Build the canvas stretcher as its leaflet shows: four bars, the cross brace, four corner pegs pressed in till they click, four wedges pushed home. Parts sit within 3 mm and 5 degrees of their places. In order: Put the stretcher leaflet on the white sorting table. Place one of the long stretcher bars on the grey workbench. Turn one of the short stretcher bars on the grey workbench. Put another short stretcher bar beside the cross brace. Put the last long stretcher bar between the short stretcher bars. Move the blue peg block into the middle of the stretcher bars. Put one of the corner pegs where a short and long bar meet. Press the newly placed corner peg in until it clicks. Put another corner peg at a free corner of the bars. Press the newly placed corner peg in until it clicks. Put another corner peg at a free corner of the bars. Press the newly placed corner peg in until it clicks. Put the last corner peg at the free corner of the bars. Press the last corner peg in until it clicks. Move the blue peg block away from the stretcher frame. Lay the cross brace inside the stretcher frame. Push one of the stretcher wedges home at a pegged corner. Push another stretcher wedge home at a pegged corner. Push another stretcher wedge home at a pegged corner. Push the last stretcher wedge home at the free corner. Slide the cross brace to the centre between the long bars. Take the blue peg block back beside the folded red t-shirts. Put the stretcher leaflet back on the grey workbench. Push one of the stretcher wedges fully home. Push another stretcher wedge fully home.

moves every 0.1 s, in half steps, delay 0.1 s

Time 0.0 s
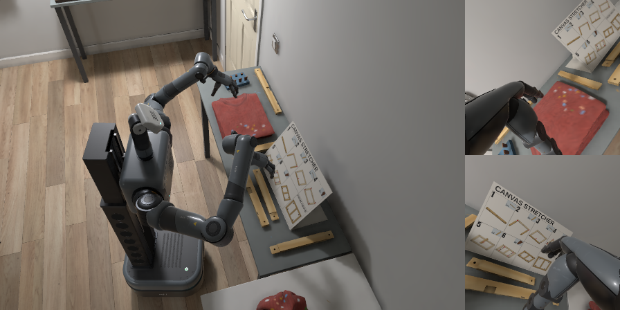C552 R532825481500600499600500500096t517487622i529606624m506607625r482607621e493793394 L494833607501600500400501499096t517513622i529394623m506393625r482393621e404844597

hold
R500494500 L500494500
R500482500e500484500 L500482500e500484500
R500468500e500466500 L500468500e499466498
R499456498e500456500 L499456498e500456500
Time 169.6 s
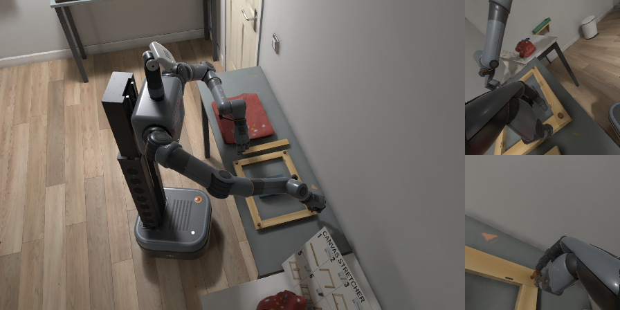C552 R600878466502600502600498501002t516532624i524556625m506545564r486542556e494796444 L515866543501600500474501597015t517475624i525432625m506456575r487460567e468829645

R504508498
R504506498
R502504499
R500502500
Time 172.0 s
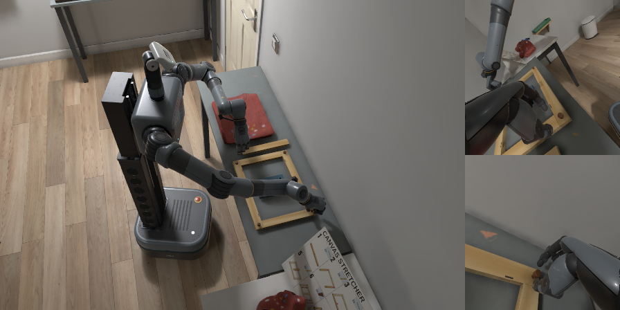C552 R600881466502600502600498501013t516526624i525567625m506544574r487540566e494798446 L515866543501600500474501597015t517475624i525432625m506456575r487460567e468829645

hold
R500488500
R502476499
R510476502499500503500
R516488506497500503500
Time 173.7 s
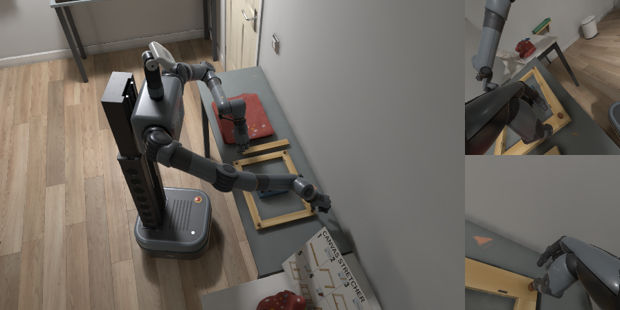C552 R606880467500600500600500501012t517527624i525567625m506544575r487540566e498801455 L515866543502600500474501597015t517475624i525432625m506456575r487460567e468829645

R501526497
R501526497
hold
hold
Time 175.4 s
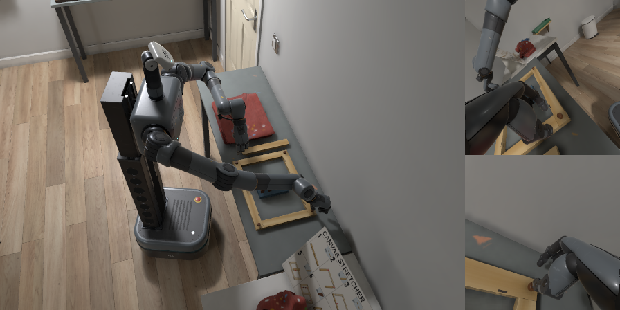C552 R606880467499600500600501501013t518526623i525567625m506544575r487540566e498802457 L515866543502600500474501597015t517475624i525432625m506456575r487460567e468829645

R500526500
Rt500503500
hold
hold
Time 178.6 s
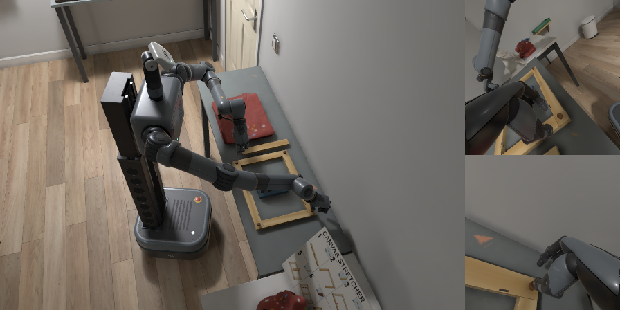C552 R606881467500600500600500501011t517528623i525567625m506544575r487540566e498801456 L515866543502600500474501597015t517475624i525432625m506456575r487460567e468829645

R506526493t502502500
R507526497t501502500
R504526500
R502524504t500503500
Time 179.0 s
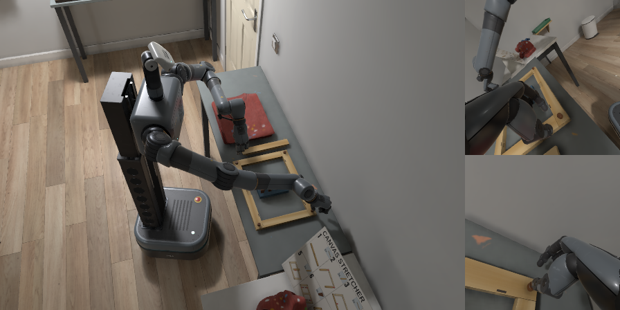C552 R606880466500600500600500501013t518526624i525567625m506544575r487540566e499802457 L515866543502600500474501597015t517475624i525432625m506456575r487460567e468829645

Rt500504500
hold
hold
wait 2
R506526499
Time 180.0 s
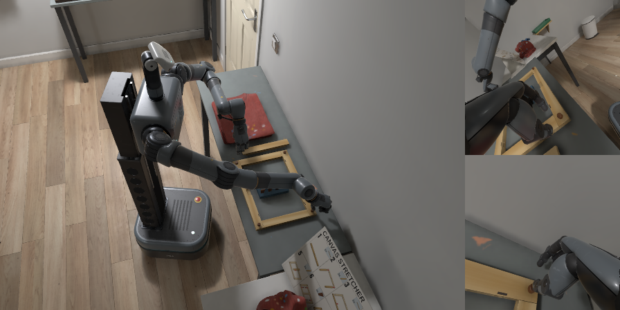C552 R607881467500600499600500501014t515525624i525567625m506544575r487540566e499802458 L515866543502600500474501597015t517475624i525432625m506456575r487460567e468829645

R495528502t503506499
R495528498
R498526495
R501526493t503503500
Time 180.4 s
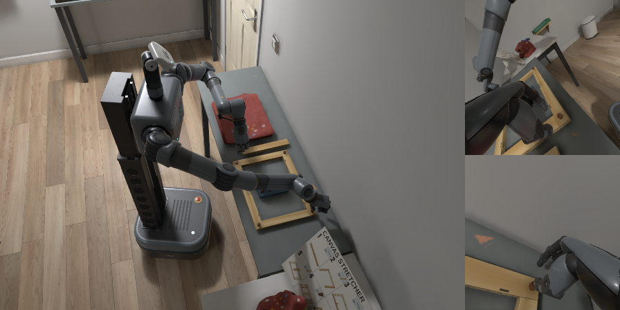C552 R605881467500600499600500501010t516529623i525567625m506544575r487540566e498801456 L515866543502600500474501597015t517475624i525432625m506456575r487460567e468829645

R503526492t503502500
R506526495t502502501
R510526498t501501501
R505526502t500502500
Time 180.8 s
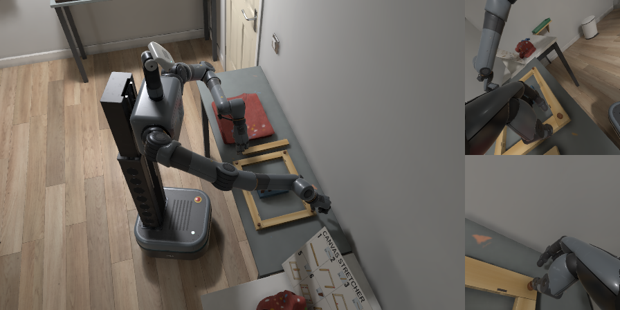C552 R606881466500600500600500501013t519526624i525567625m506544575r487540566e498802456 L515866543502600500474501597015t517475624i525432625m506456575r487460567e468829645

R501524502499502498500t500504500
R501524502
Rt501504500
hold
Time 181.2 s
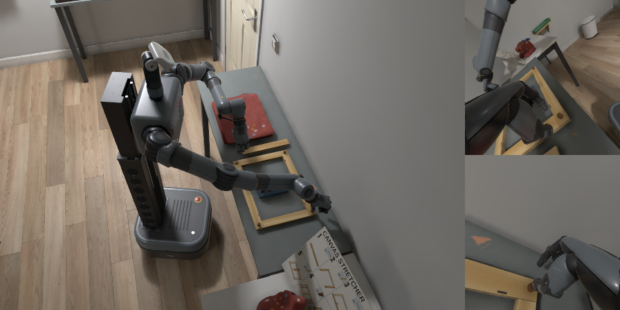C552 R606880467500600500600500500013t517526624i525567625m506544575r487540566e499801456 L515866543502600500474501597015t517475624i525432625m506456575r487460567e468829645

hold
Rt501504499
hold
Rt501504499
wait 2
R502526499
R502530499
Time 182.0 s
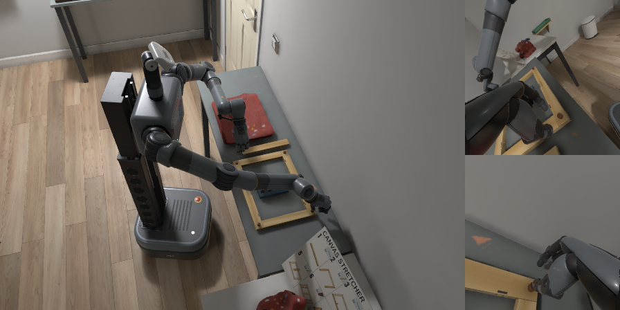C552 R606881467500600500600500500013t517526623i525567625m506544575r487540566e499801456 L515866543502600500474501597015t517475624i525432625m506456575r487460567e468829645

R502532499
R502528499
R502530499
Rt501504500
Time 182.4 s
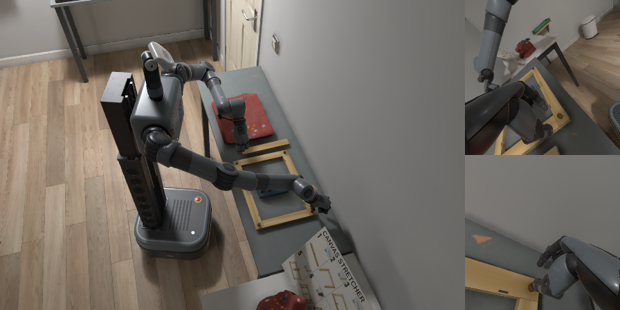C552 R606882467500600500600500500013t516526623i525567625m506544575r487540566e499802457 L514866543502600500474501597015t517475624i525432625m506456575r487460567e468829645

hold
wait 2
R502506499t502504500
R500478500e497470475
R497442499e491444460
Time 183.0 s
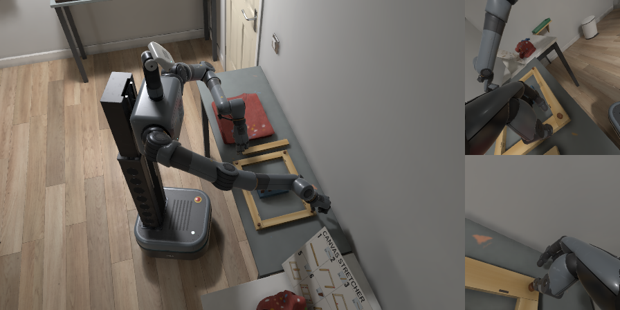C552 R606881467500600500600500500011t517528623i525567625m506544575r487540566e498802456 L515866543502600500474501597015t517475624i525432625m506456575r487460567e468829645

R484416499t499498500
R466408502t499497500
R456408505t499497500
R455412503
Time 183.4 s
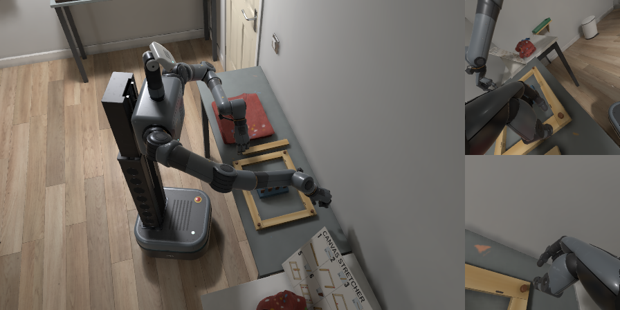C552 R603866467501600499600499500011t517528623i525567625m506544575r487540566e495789446 L515866543501600500474501597015t517475624i525432625m506456575r487460567e468829645

R454414501e462434456
R453412504
R452410505
R451410503
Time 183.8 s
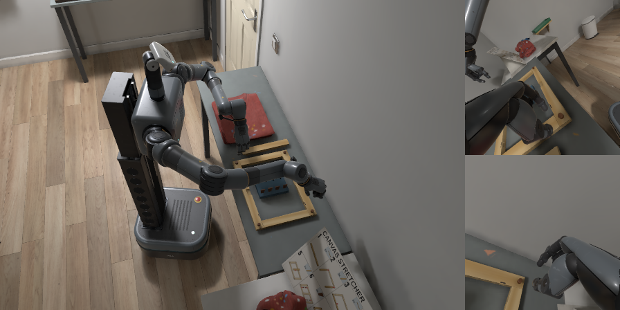C552 R593847468501600499600499500012t517527623i525567625m506544575r487540566e486775435 L515866543501600500474501597015t517475624i525432625m506456575r487460567e468829645

R452410502
R453412504
R456416505499498503500e462460484
R462430504
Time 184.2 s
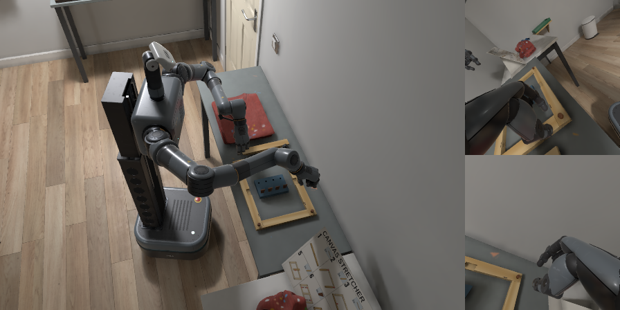C552 R582827468501600500600499500012t517527623i525567625m506544575r487540566e476766428 L515866543501600500474501597015t517475624i525432625m506456575r487460567e468829645

R472450502
R487474500
hold
hold
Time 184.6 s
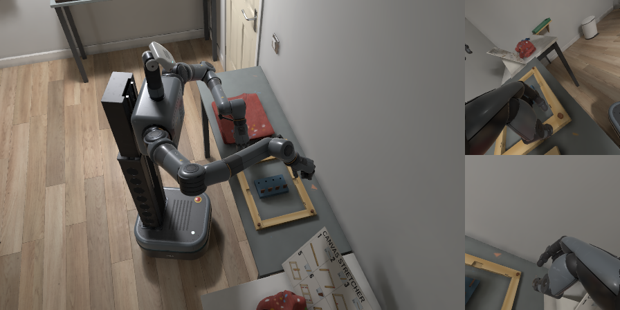C552 R576816469501600499600499500012t517527623i525567625m506544575r487540566e471761426 L515866543501600500474501597015t517475624i525432625m506456575r487460567e468829645

hold
B500500499
R498498501 B496500492
B490500480
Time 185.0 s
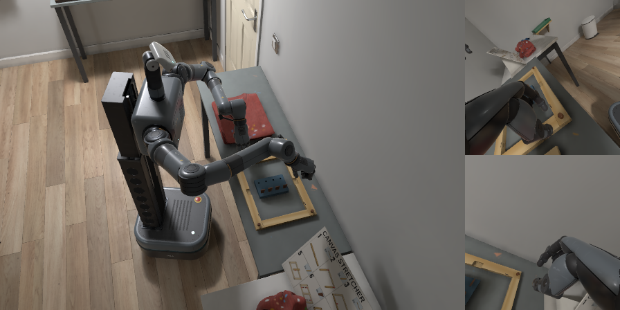C552 R576816469500600499600500500012t517527623i525567625m506544575r487540566e471761426 L515866543501600500474501597015t517475624i525432625m506456575r487460567e468829645

R497498497 B484501464
R493496494 L494498496 B478501451
R493498494 B472502442
B468502435
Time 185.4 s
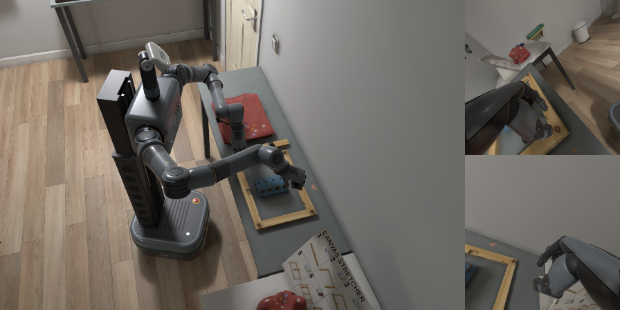C552 R563816454500600499600500491012t517527623i525567625m506544575r487540566e453761422 L509867534501600499484501599015t517475624i525432625m506456575r487460567e472829640

R496498500 B467502431
L498498501 B467502431
L500500500500502500500 B467502431
B468502435
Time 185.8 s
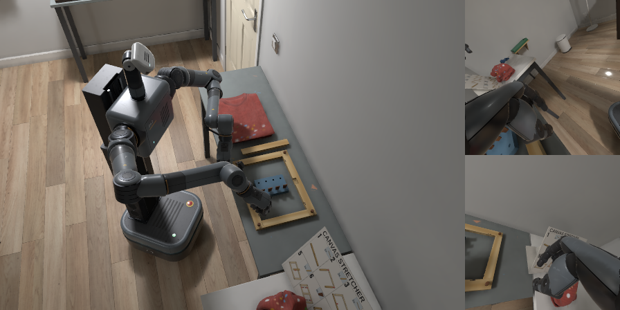C552 R527816426500600499595500470012t517527623i525567625m506544575r487540566e413761418 L491866516501600499505501600015t517475624i525432625m506456575r487460567e478829628

B472502443
L501500502 B478501454
B483501467
R508502503 L507502501 B489500480
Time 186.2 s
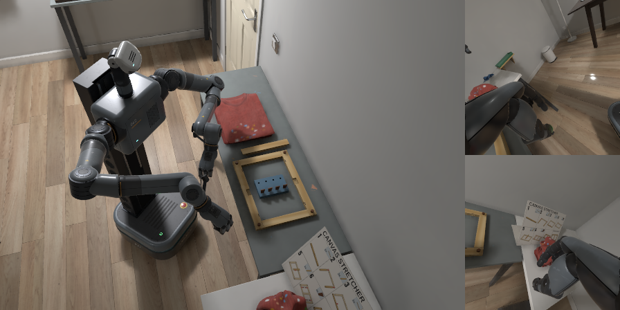C552 R491815410500600499588499453012t517527623i525567625m506544575r487540566e379761422 L473866504502600499524500597015t517475624i525432625m506456575r487460567e481829616

R508502503 L505502502500498500500 B497500491
B505500492
B513500484
B521500471
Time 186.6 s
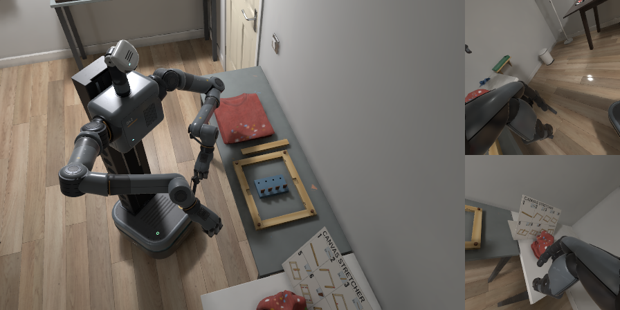C552 R485815407500600499586499450012t517527623i525567625m506544575r487540566e373761423 L470866502502600499527500596015t517475624i525432625m506456575r487460567e482829613

B529499459
R499504494 B536498449
L500500496 B543498442
R498502496 B548497438
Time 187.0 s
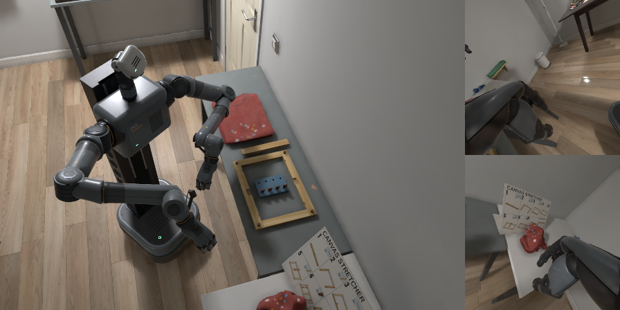C552 R478815389500600499580499440012t517527623i525567625m506544575r487540566e369761418 L474866485501600499537501593015t517475624i525432625m506456575r487460567e498829594

B553497431
B557496426
L497500497500502500500 B560496423
R498502495 B560495421
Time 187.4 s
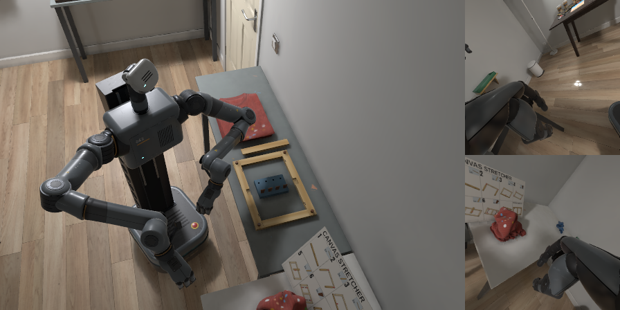C552 R461815357500600499566500425012t517527623i525567625m506544575r487540566e360761408 L477866452501600499555501583015t517475624i525432625m506456575r487460567e522829554

B560495422
B560495423
R498500501 B557496429
B555496432
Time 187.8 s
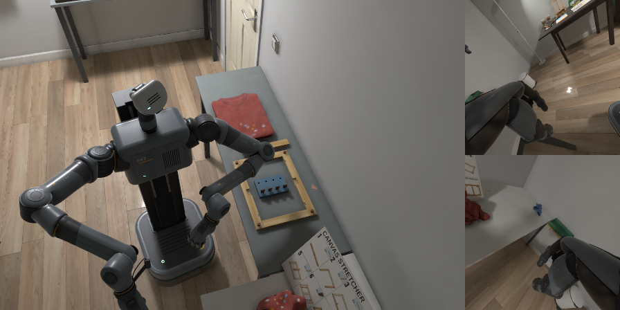C552 R433816325499600500546500411012t517527623i525567625m506544575r487540566e346761399 L470867413501600499574501567015t517475624i525432625m506456575r487460567e539829502

B550496437
B544497444
L500498504 B538498453
R501496506 B532498462
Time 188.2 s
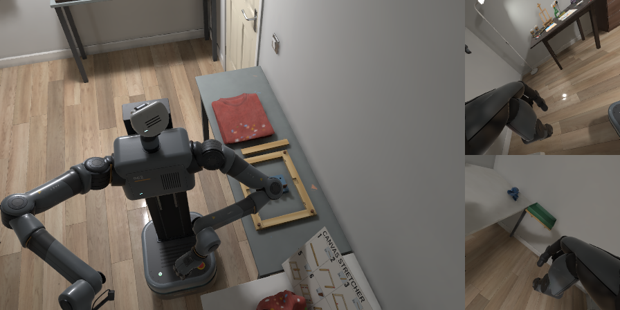C552 R404816304499600500528500404012t517527623i525567625m506544575r487540566e334761395 L459867383500600499586500550015t517475624i525432625m506456575r487460567e544829457

B525498470
B516499482
R502496504 B507499493
R504496505 L502498505500498500500 B501499500
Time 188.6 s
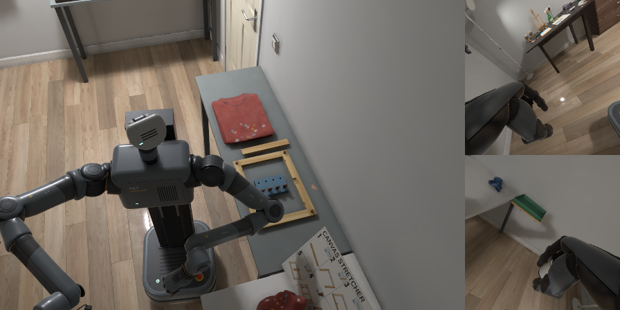C552 R389816296499600500518500402012t517527623i525567625m506544575r487540566e328761393 L451867369500600499591500542015t517475624i525432625m506456575r487460567e543829434

B499499506
B500499512
B500499519
B500499526
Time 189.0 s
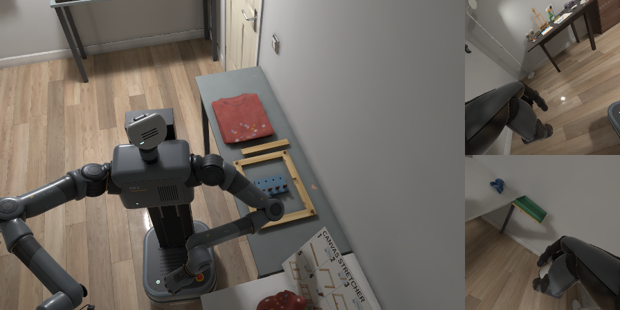C552 R393815296499600499520499402012t517527623i525567625m506544575r487540566e330761390 L453866371500600499590500544015t517475624i525432625m506456575r487460567e544829437

R502500499 L502500499 B500499533
B500499539
R503498503 B500499545
R503500501 B500499550
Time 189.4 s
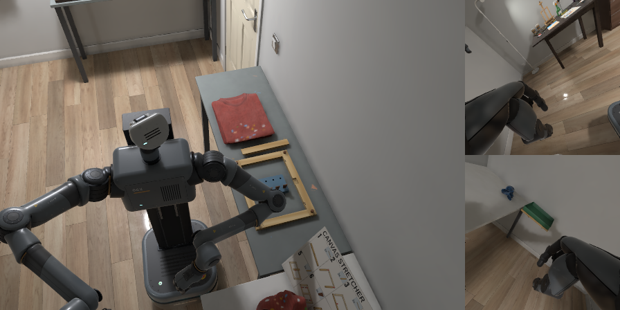C552 R410816293499600500530500405012t517527623i525567625m506544575r487540566e338761381 L463866373501600499585500553015t517475624i525432625m506456575r487460567e546829448

B500499555
R502500499 B500499560
L501500502 B500499564
B501499568
